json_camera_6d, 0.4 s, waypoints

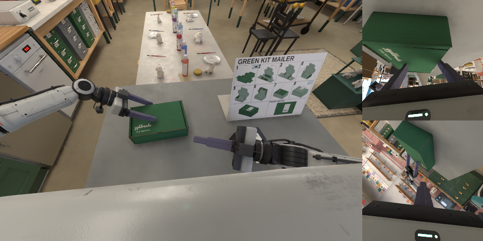R 56 64 411, -94 -13 32, -15 99 -2, 0. L -142 -45 577, 76 24 61, -30 -70 65, 100. Base. Head -5 57. Camera 548, 0 -54 -84
{"right": {"position": [0.056, 0.064, 0.411], "rotation": [0.315, 0.062, 0.947, -0.148, 0.989, -0.016], "gripper": 0.000}, "left": {"position": [-0.142, -0.045, 0.577], "rotation": [-0.578, 0.677, 0.456, -0.301, -0.696, 0.651], "gripper": 0.100}, "base": [0.000, 0.000, 0.000], "head": [-0.089, 0.996]}

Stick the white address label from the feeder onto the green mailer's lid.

{"right": {"position": [0.142, 0.084, 0.400], "rotation": [0.332, -0.238, 0.913, -0.111, 0.951, 0.288], "gripper": 0.000}, "left": {"position": [-0.142, -0.043, 0.579], "rotation": [-0.582, 0.677, 0.450, -0.306, -0.695, 0.651], "gripper": 0.100}, "base": [0.000, 0.000, 0.000], "head": [-0.096, 0.984]}
